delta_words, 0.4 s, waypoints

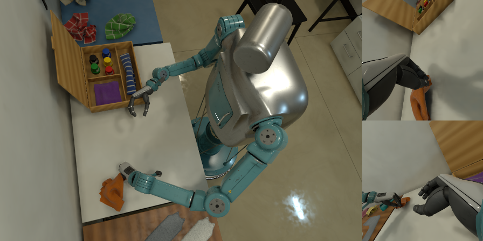R -56 1135 472, 7 26 -96, -100 0 -7, 30, tips 15 25 125, 21 69 125, 4 70 125. L -102 1212 195, -14 98 -13, 69 0 -73, 0, tips 14 -39 125, 19 -52 126, 5 -47 126. Base. Camera 1275, 11 92 36, 99 -12 0

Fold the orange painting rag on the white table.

R right 0 open 1t500500500i500500500m500500500 L right 3 up 50 away 4 tipaway 4 ccw 6 tipright 2t504478492i500515494m500507496 B500500500
